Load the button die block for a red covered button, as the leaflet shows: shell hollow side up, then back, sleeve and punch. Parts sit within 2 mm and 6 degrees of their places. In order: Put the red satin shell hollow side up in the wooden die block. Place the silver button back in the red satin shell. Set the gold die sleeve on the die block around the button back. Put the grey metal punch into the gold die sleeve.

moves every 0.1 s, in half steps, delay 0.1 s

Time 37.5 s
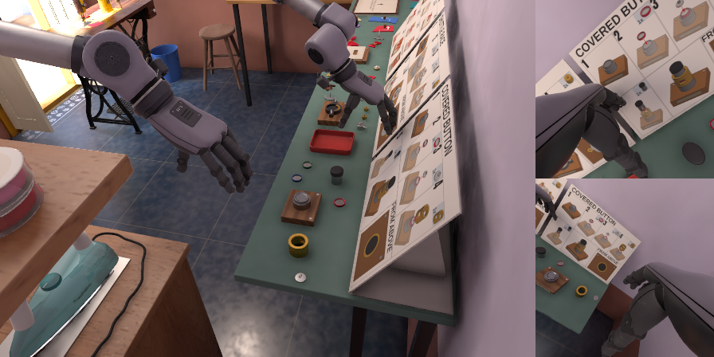C541 R469603375500600500595500469096t515488623i526605624m505606625r484606622l460602603e369527389 L550642455500600500405500531096t515512623i526395624m505394625r484394622l460398603e486551522

hold
R505506503 L507500511
R517518515 L517502531
R532534533 L518504552
R546546544 L524500558
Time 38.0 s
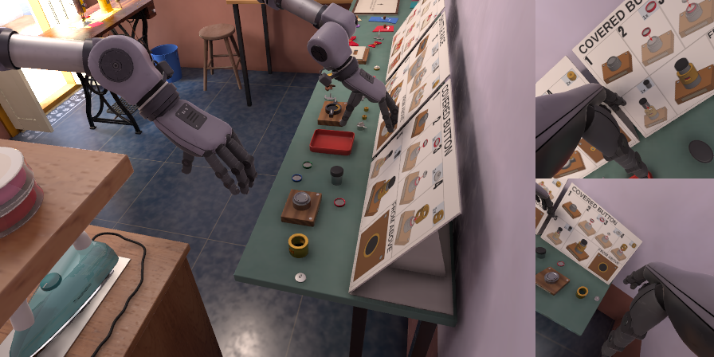C541 R471606377500600500595500469096t515488623i526605624m505606625r484606622l460602603e368539395 L552642460500600500405500531096t515512623i526395624m505394625r484394622l460398603e483557525

R555554552 L522500562
R560558556 L522498569
R557558553 L519498574500496500500
R554554550 L518496576500488500500
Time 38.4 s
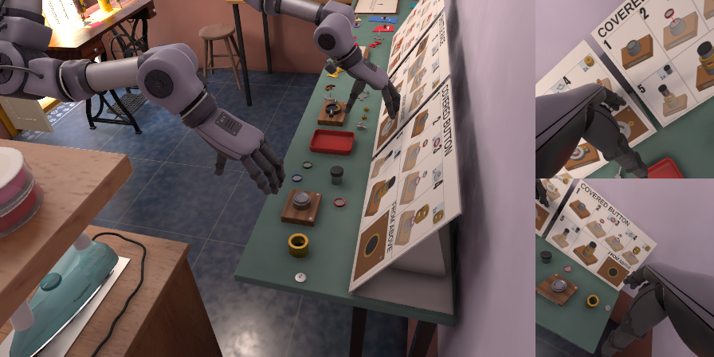C541 R484618389500600500595500469096t515488623i526605624m505606625r484606622l460602603e381571419 L557641474500600500405500530096t515512623i526395624m505394625r484394622l460398603e477567534

R543542542 L512492577500480500500
R530530527 L506488580500474500500
R517516515 L501486580500472500500
L495484579500474500500
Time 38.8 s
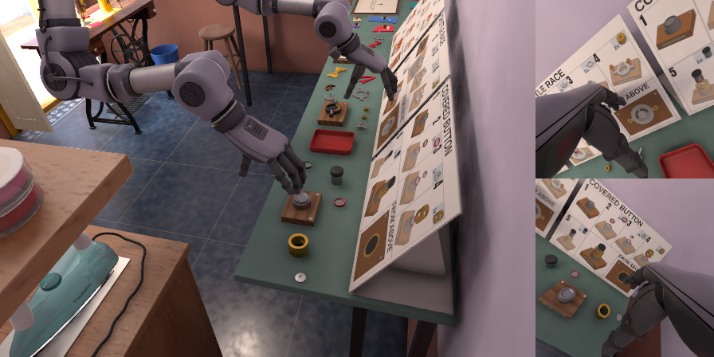C541 R492626396500600500595500469096t515488623i526605624m505606625r484606622l460602603e395582436 L560640490500600500401500517096t515512623i526395624m505394625r484394622l460398603e471575543

R500502500 L490482580502474501500
L484480579502472501500
L478476576500472500500
L473474570500474500500
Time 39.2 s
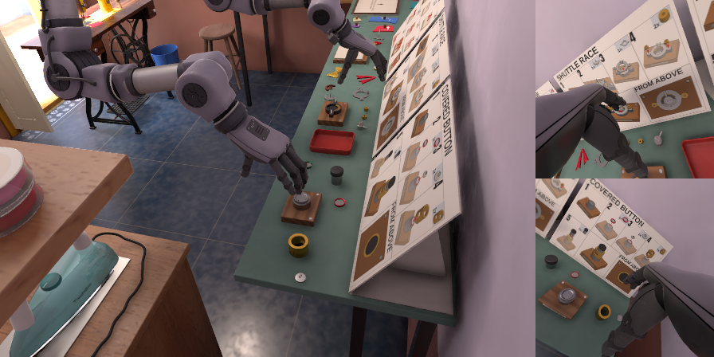C541 R492627397500600500595500469096t515488623i526605624m505606625r484606622l460602603e396583437 L557635509500600499400500494096t515512623i526395624m505394625r484394622l460398603e463580551

L469474568502474501500
L467472564502476501500
L465472558502478501500
L464474553502480501500
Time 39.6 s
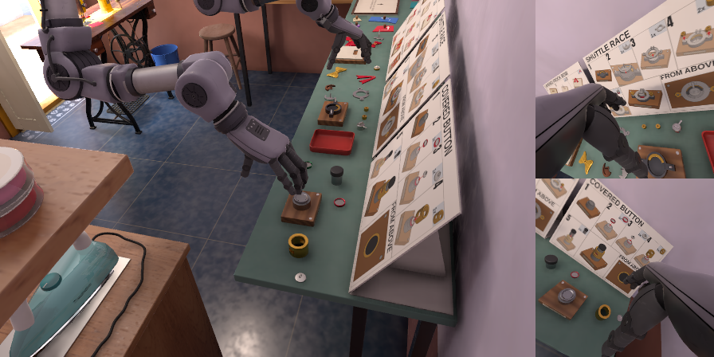C541 R492627397500600500595500469096t515488623i526605624m505606625r484606622l460602603e396583437 L550628524500600499403500476096t515512623i526395624m505394625r484394622l460398603e454584559

L466476545502482501500
L468478539502484501500
L475484530502488501500
hold
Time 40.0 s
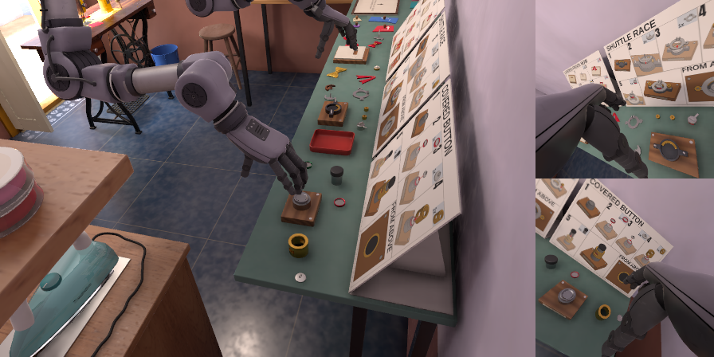C541 R492627397500600500595500469096t515488623i526605624m505606625r484606622l460602603e396583437 L542623533500600500407500463096t515512623i526395624m505394625r484394622l460398603e447586564

L499498502
hold
hold
B501498505
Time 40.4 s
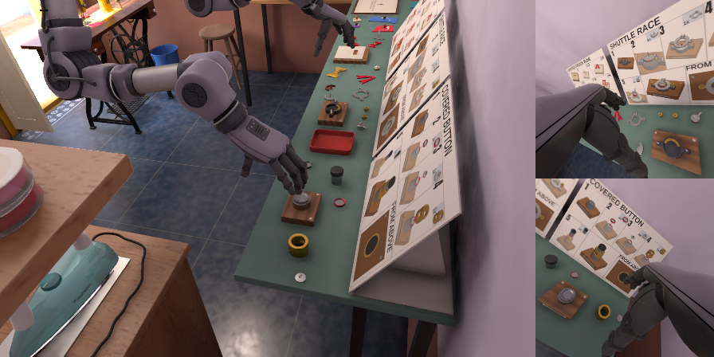C541 R492627397500600500595500469096t515488623i526605624m505606625r484606622l460602603e396583437 L541623534500600500407500462096t515512623i526395624m505394625r484394622l460398603e446586565

B504494518
B507488536
B511484551
B513481559
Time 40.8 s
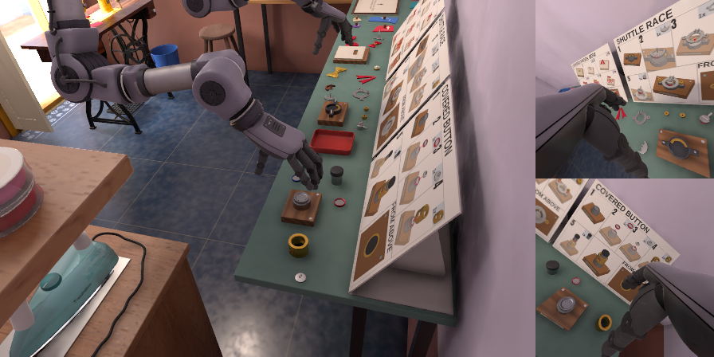C541 R500627399500600500597500474096t515488623i526605624m505606625r484606622l460602603e401583434 L541623539500600500410500457096t515512623i526395624m505394625r484394622l460398603e445586564

B513481558
B511483552
B508487540
B504494521
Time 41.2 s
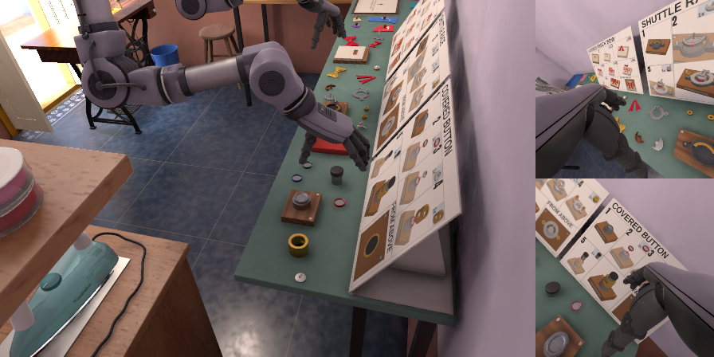C541 R525626408500600500600500493096t515488623i526605624m505606625r484606622l460602603e419583425 L539623553500600500419500441096t515512623i526395624m505394625r484394622l460398603e440586560

hold
hold
hold
hold
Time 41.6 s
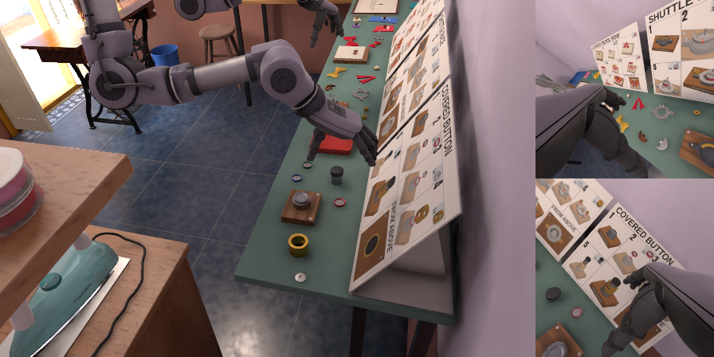C541 R527627409500600500600500495096t515488623i526605624m505606625r484606622l460602603e423583423 L539623555500600500421500439096t515512623i526395624m505394625r484394622l460398603e439586559

hold
R500502500 L500502500
R500510500e500510500 L500510500e500510500
R500526500e500526500 L500526500e500526500
R500542500e500538500 L500542500e500538500
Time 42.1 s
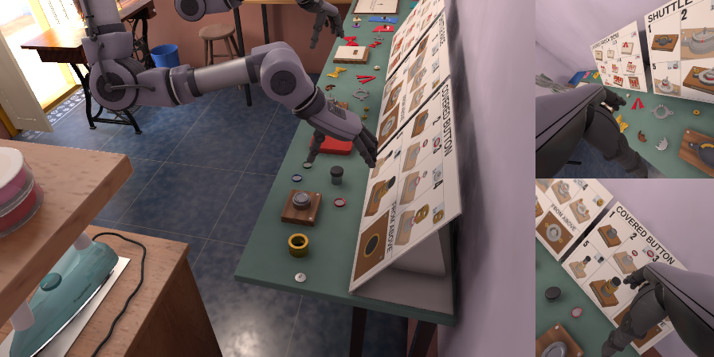C541 R527628409500600500600500495096t515488623i526605624m505606625r484606622l460602603e423583423 L539625555500600500421500439096t515512623i526395624m505394625r484394622l460398603e439587559

R500550500e501542503 L500550500e497540501
R500546500e501542503 L500546500e497540501
R500542500e500542500 L499542502e500540500
R500538500e500540500 L500538500e500540500
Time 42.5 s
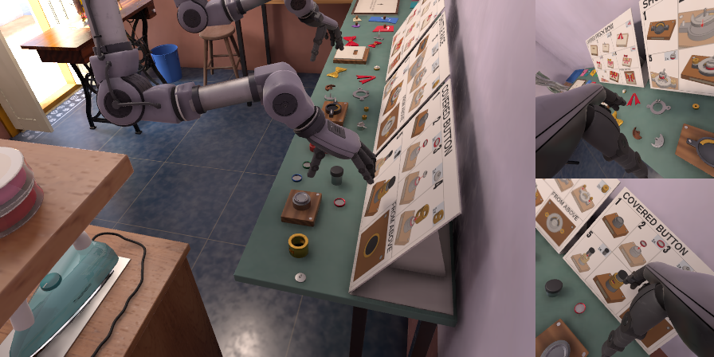C541 R527639409500600500600500495096t515488623i526605624m505606625r484606622l460602603e423592424 L539635555500600500421500439096t515512623i526395624m505394625r484394622l460398603e439596559

R500538500e500540500 L500538500e500540500
R500532500e499540497 L500532500e500540500
R500520500e500532496 L500520500e503532499
hold
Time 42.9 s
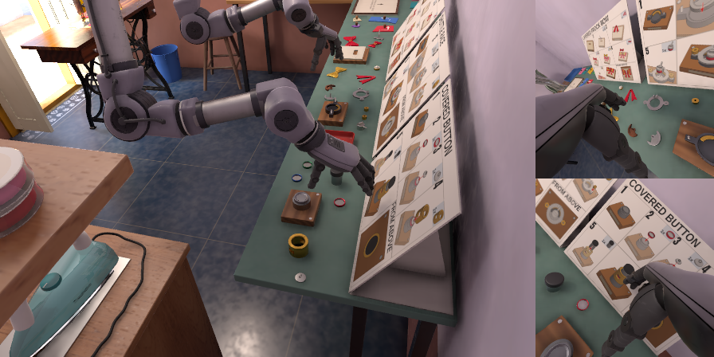C541 R527646409500600500600500495096t515488623i526605624m505606625r484606622l460602603e423601423 L539642555500600500421500439096t515512623i526395624m505394625r484394622l460398603e439605559

hold
R500500500
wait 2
Rm500499500
Rm500485500r501492501l500499501 L500500500
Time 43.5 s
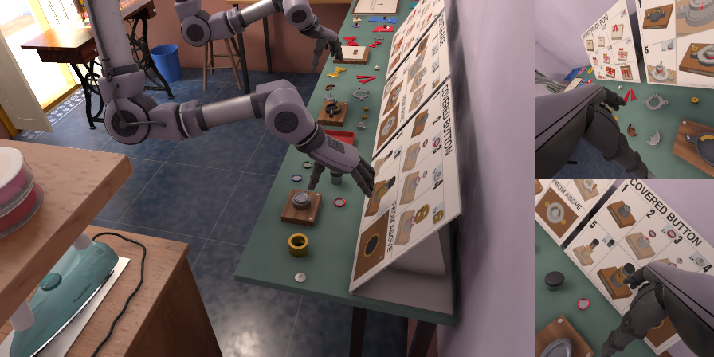C541 R527647409500600500600500495096t515488623i526605624m505606625r484606622l460602603e423603423 L539643555500600500421500439096t515512623i526395624m505394625r484394622l460398603e439607559

Rm500453485r503462496l504480506
Ri500499500m500445465r505438470l511449497
Rm500458453r504447450l512439470
Rm500482464r502473454l508459452
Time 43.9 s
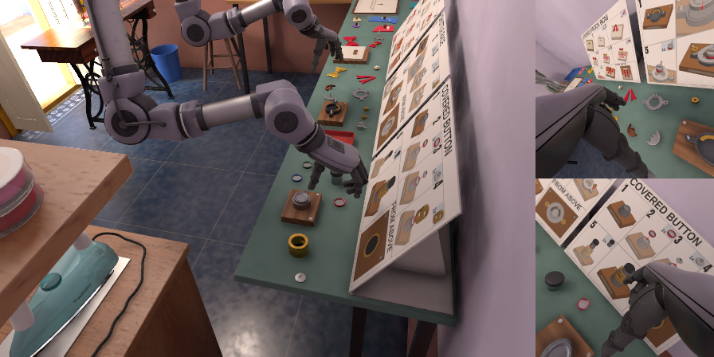C541 R527647409500600500600500495076t515488623i526604625m505553601r488553606l468564607e423603423 L539643555500600500421500439096t515512623i526395624m505394625r484394622l460398603e439607559

Rr500495473l502486463
Rl500499484
Rr500500495l500500495
R501506505500496500500t500503501i499492501r500500498l500501497
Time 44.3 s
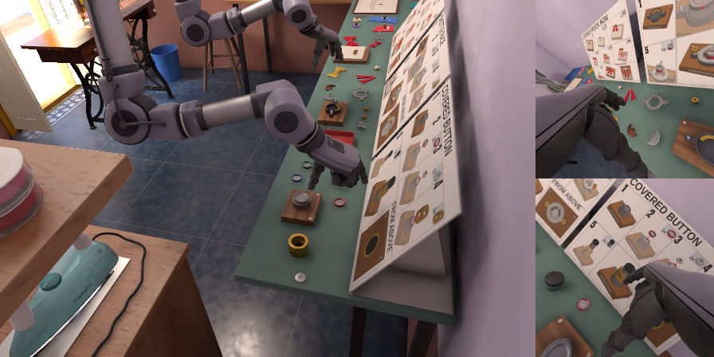C541 R527647409500600500600500495071t515488623i526604624m505543575r489540568l473537562e423603423 L539643555500600500421500439096t515512623i526395624m505394625r484394622l460398603e439607559

R505516515500488500500t500507501i499489501
R507526523500478500500t500510501i499487501
R509530528500470500500t500511500i499489496
R509530528500468500500t500510498i499490491
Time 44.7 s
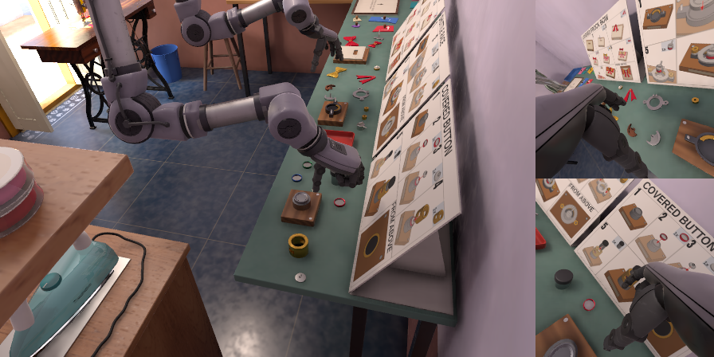C541 R528651413500600500600500507056t515496624i525592626m505543575r489540566l473538560e425603425 L539643555500600500421500439096t515512623i526395624m505394625r484394622l460398603e439607559

R509530524501468498500t500510493i499490487
R507532523501466498500t500510489i499491488
R507532523500464500500t500510486
R507534523500468500500t500510490i500496497
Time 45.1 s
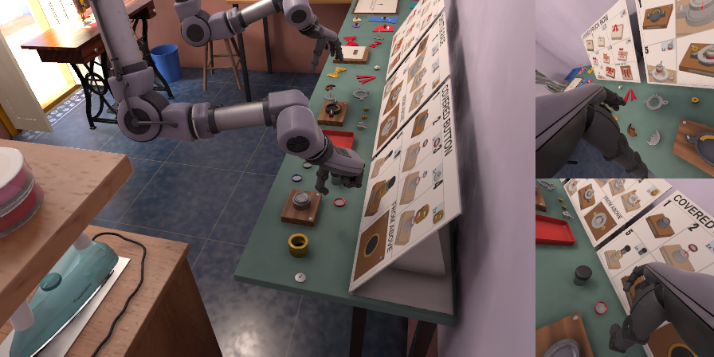C541 R530658418500600500594500533035t515510616i524577611m505543575r489540566l473538560e429603426 L539643555500600500421500439096t515512623i526395624m505394625r484394622l460398603e439607559

R507536520500472500500t500505495i500497499
R504532516500480500500t500504499i500497500
R504526509500490500500t500503500i500499500
R501518503t500506499i500497499m500500498r500500499l500500498
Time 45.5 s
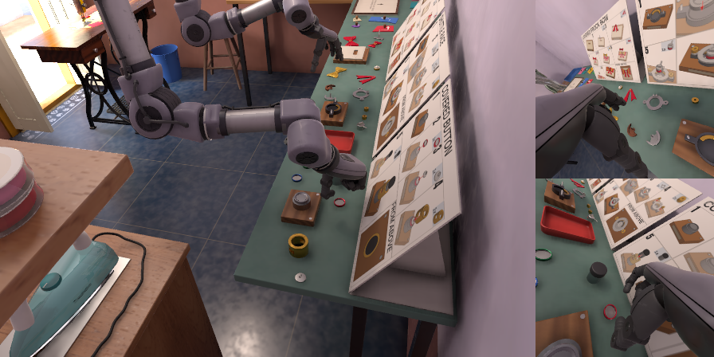C541 R531665423500600500587500550026t515518609i523573610m505543575r489540566l473538560e434603428 L539643555500600500421500439096t515512623i526395624m505394625r484394622l460398603e439607559

R499510502t500501500i500499500m500500499r500501500l500500499
R500506500r500500501
R500502500m500500501r500500501l500500501
R500500500i500501500
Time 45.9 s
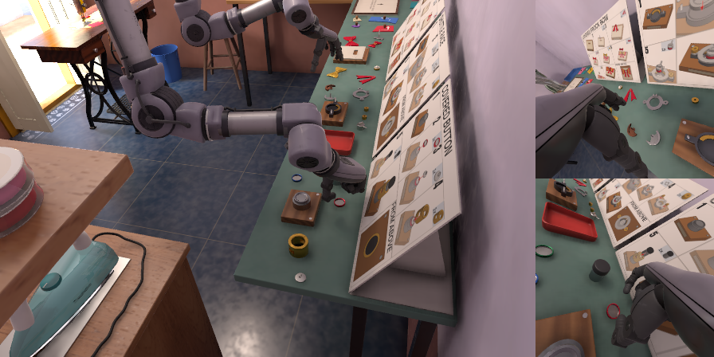C541 R531668423500600500587500550023t515520609i523572609m505543574r489540566l473538559e435603429 L539643555500600500421500439096t515512623i526395624m505394625r484394622l460398603e439607559

hold
hold
R500516500
R500532500
R499532502
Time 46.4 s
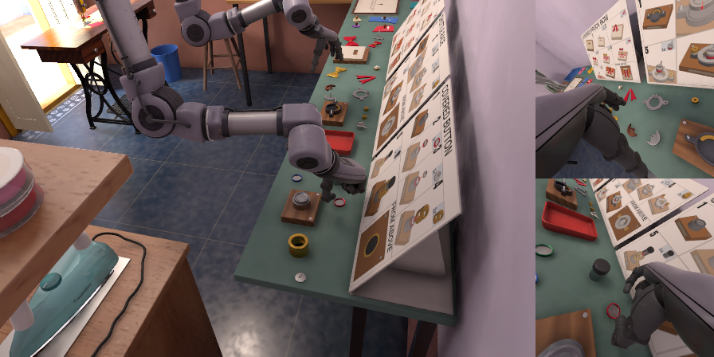C541 R531669423500600499587500550024t515519609i523573609m505543574r489540567l473538560e436603429 L539643555500600500421500439096t515512623i526395624m505394625r484394622l460398603e439607559

R499526502
R500518500
R501512498
hold
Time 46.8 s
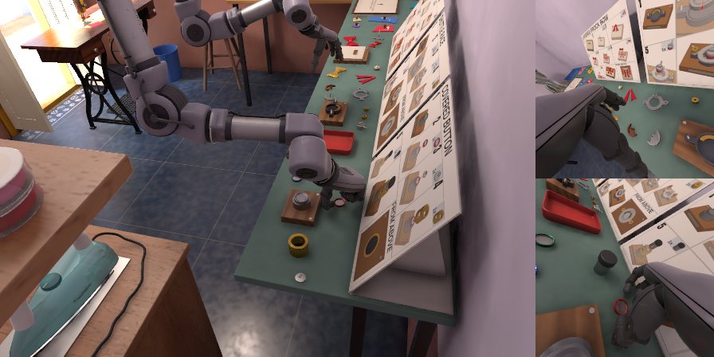C541 R531675423500600500587500550024t515519609i523573609m505543574r489540567l473538560e437603430 L539643555500600500421500439096t515512623i526395624m505394625r484394622l460398603e439607559

hold
R500500500
hold
Rt500503500i500498500
Rt500506500i500495500
hold
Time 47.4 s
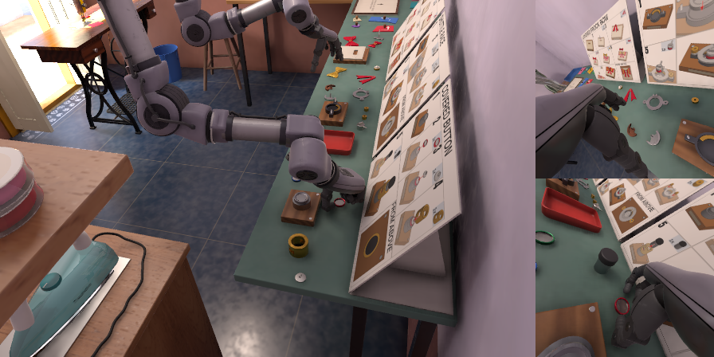C541 R531676423500600500587500550023t515520609i523573609m505543574r489540567l473538560e438603430 L539643555500600500421500439096t515512623i526395624m505394625r484394622l460398603e439607559

Ri500495500
Ri500495500
Ri500495500
Rt500501500i500495500
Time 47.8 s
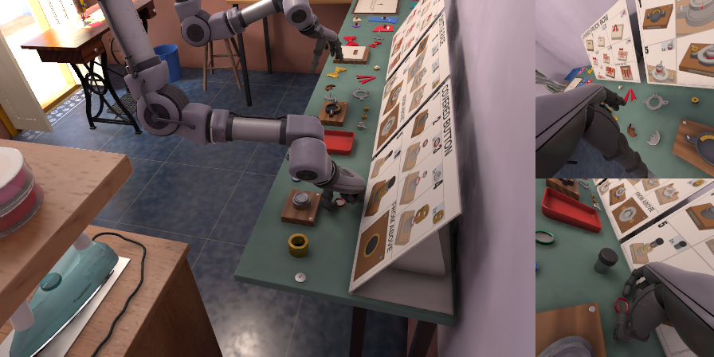C541 R531676423500600500587500550015t516525609i523566609m505543574r489540567l473538560e438603430 L539643555500600500421500439096t515512623i526395624m505394625r484394622l460398603e439607559

Rt500503500i500495500
Rt500504500i500495500
Rt500501499i500499499r500500499
Rt501503498i500497498m500500497r500500497l500500498
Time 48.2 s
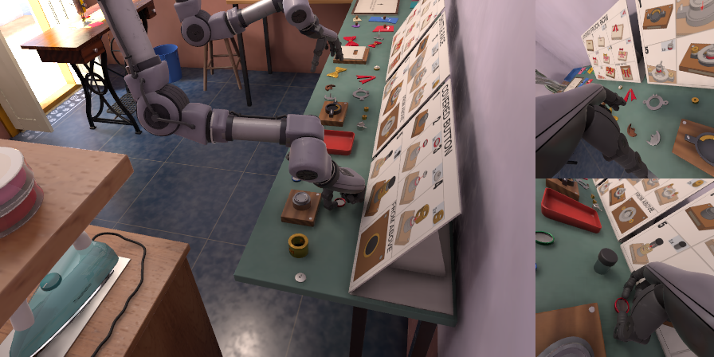C541 R531675423500600500587500550012t515526609i522562610m505543574r489540567l473538560e438603430 L539643555500600500421500439096t515512623i526395624m505394625r484394622l460398603e439607559

hold
Rt501506498i500495498m500500497r500500497l500500497
Ri499494498m500500497r500500497
Rm500500497r500500497l500500498
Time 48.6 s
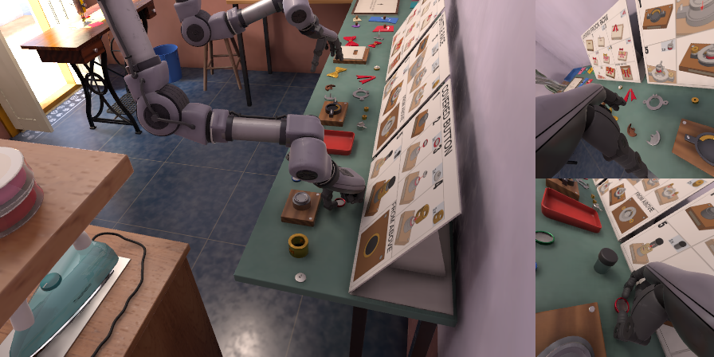C541 R531675423500600500587500550012t516526608i522562610m505543571r489540563l473538557e438603430 L539643555500600500421500439096t515512623i526395624m505394625r484394622l460398603e439607559

Rm500500497r500500497l500500498
hold
R500500500m500500497r500501497l500500498
R500492500
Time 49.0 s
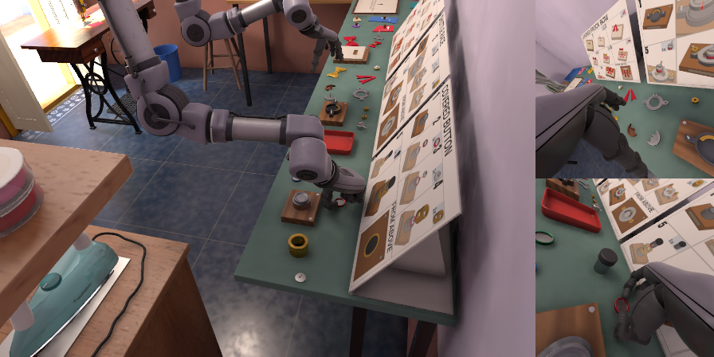C541 R531675423500600500587500550012t515526609i522562610m505543568r489540560l473538555e438603430 L539643555500600500421500439096t515512623i526395624m505394625r484394622l460398603e439607559

R497482501500502500500m500500497r500501498l500501498
R494468499500510500500
R488458497502520501500m500501498r500501498l500501498
R478458498502528501500
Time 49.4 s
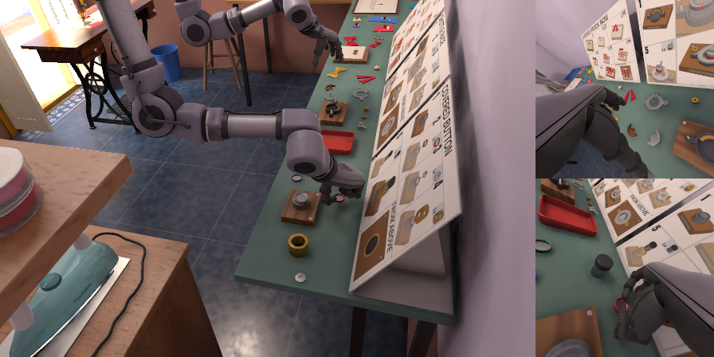C541 R530670423500600500589500545012t515526609i522562610m505544565r488541557l473539553e435604430 L539643555500600500421500439096t515512623i526395624m505394625r484394622l460398603e439607559

R467464497500532500500
R458474496500534500500m500501499r500501500l500501499
R455482494500534500500
R453488493500534500500
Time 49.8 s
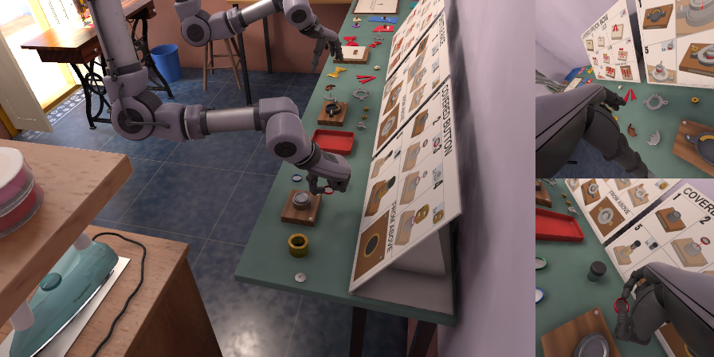C541 R523663422500600500598500522012t515526609i522562610m505545563r488543556l472539551e423605431 L539643555500600500421500439096t515512623i526395624m505394625r484394622l460398603e439607559

R451492492500532500500
R452492495500528500500
R455494494500522500500
R465496496500514500500
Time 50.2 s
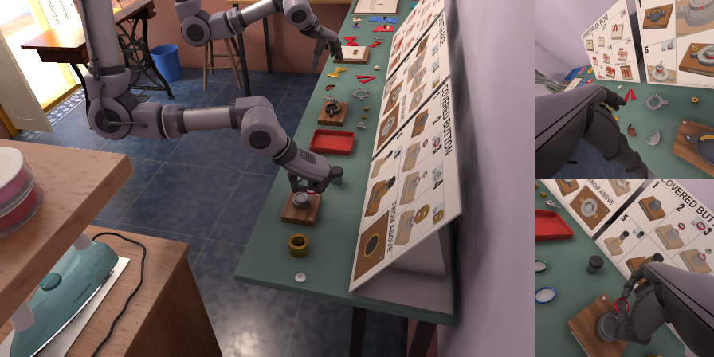C541 R512660420500600500600500499012t515526609i522562610m505545563r488543556l472540551e410605433 L539643555500600500421500439096t515512623i526395624m505394625r484394622l460398603e439607559

R477496496
R488498497
R491500499
hold
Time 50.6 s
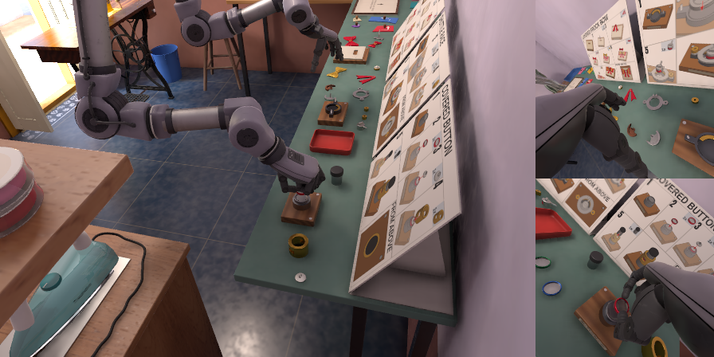C541 R508660419500600500600500495012t515526609i522562610m505545563r488543556l472540551e404604433 L539643555500600500421500439096t515512623i526395624m505394625r484394622l460398603e439607559

hold
hold
R500508500
R499518502
R499518502
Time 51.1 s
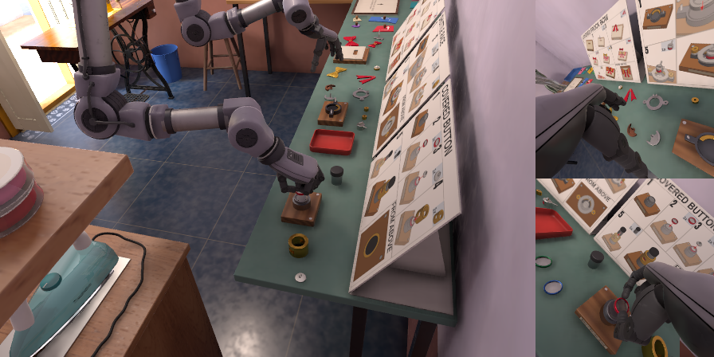C541 R507661420500600500600500495012t515526609i522562610m505545563r488543556l472540551e404604433 L539643555500600500421500439096t515512623i526395624m505394625r484394622l460398603e439607559

R500514500
R501510498
R500508500
hold
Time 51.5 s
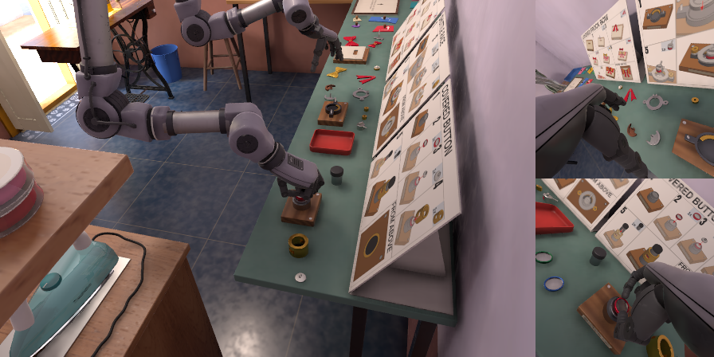C541 R507664420500600500600500495012t515526609i522562610m505545563r488543556l472540551e404604434 L539643555500600500421500439096t515512623i526395624m505394625r484394622l460398603e439607559

hold
hold
Rt500503499i500497498
Rt499500500i500499500
Rt500499500i500501500
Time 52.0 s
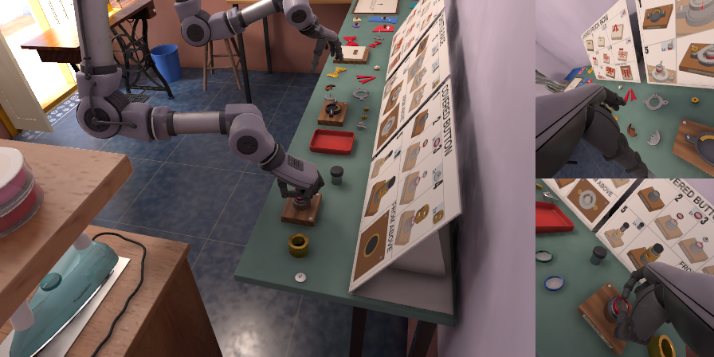C541 R507664420500600500600500495012t515526609i522562610m505545563r488543556l472540551e404604434 L539643555500600500421500439096t515512623i526395624m505394625r484394622l460398603e439607559

hold
Rt500498500i500502500
Rt500496500i500506500m500499505r500498504l500499504
Rt500493501i501509500m500498507r500497506l501498505
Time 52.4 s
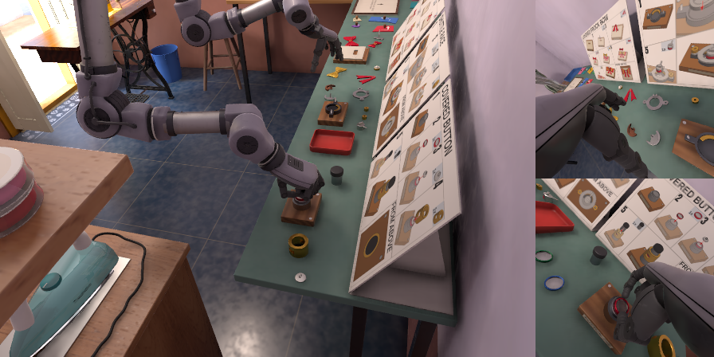C541 R507664420500600500600500495015t515525609i522564610m505545563r488543556l472540551e404604434 L539643555500600500421500439096t515512623i526395624m505394625r484394622l460398603e439607559

Rt501496500m500498507r500497507l501498506
Rm500500506r500499506l500499505
Rt500501499m500500504
R500496500m500500503l500500502
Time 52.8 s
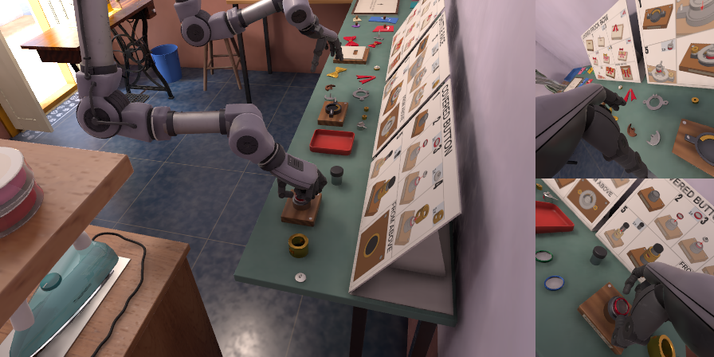C541 R507664420500600500600500495023t516520609i523572610m505543572r489540564l473538558e404604434 L539643555500600500421500439096t515512623i526395624m505394625r484394622l460398603e439607559

R500488500
R499482490500504500500r500500501
R497480470500510500500
R495488446500518500500
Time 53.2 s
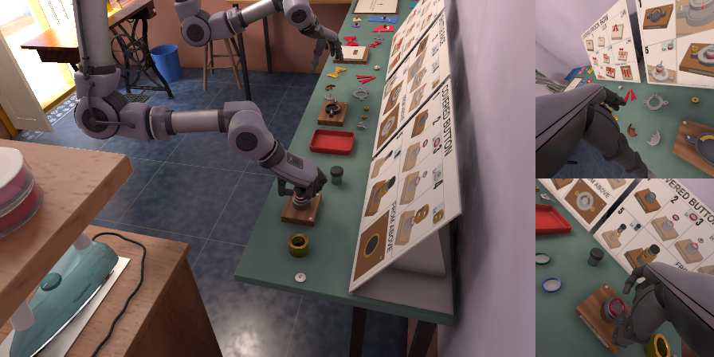C541 R507662419500600500600500494022t515520608i523572610m505543574r489540566l473538559e404604433 L539643555500600500421500439096t515512623i526395624m505394625r484394622l460398603e439607559

R492500423499526502500
R490510415499532502500
R491512418500534500500
R490512422500534500500
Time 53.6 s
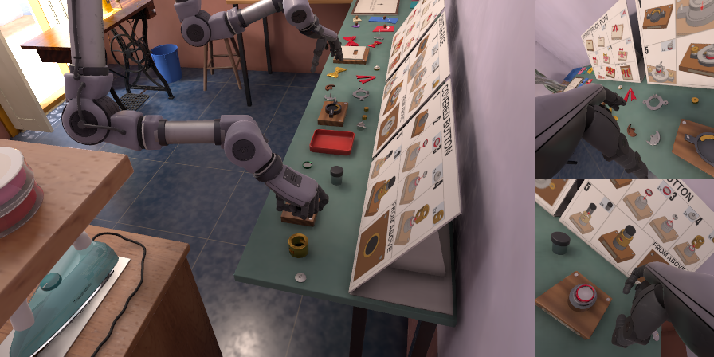C541 R506662402500600500596500473022t515520608i523572610m505543574r489540566l473538559e403600422 L539643555500600500421500439096t515512623i526395624m505394625r484394622l460398603e439607559

R492512423498534499500
R491512420498534499500
R491514418500534500500
R492512423500528500500
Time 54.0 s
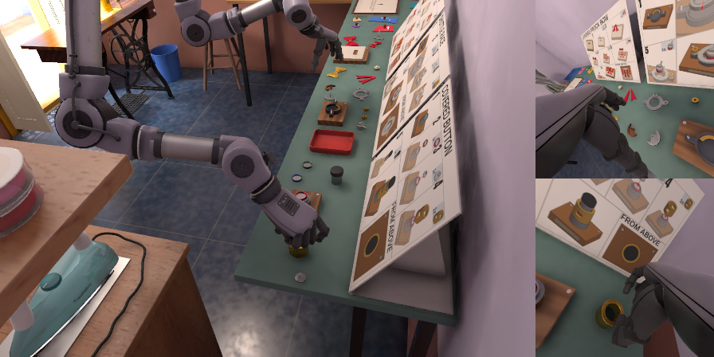C541 R503664384500600501586500449022t515520608i523572610m505543574r489540566l473538559e404597414 L539643555500600500421500439096t515512623i526395624m505394625r484394622l460398603e439607559

R495510434497522501500
R495506453497514501500
R496504472
R497504482
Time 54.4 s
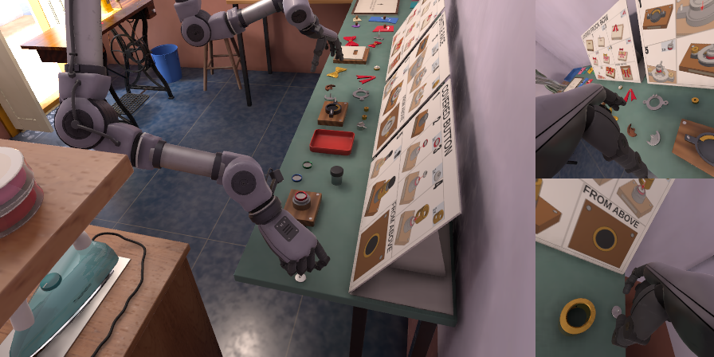C541 R502666371500600500578500437022t515520608i523572610m505543574r489540566l473538559e407595408 L539643555500600500421500439096t515512623i526395624m505394625r484394622l460398603e439607559

R499502490
R500500496
hold
hold
hold
